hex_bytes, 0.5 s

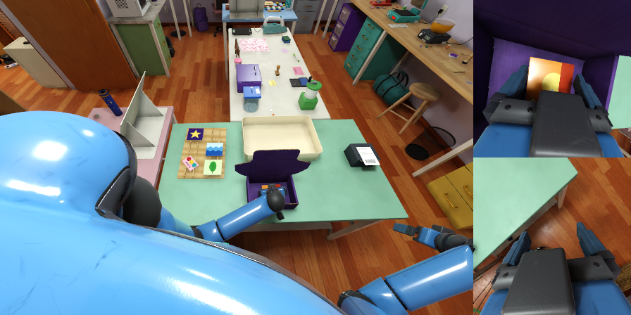R 620 664 120, 20 91 37, 88 0 -47, 94. L 171 800 344, 15 83 54, 98 -21 4, 94. Base. Head 28 56. Camera 838, 0 83 56, 100 0 0

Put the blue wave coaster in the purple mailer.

80080080080080080000092A7ED625800800800000800800800800800
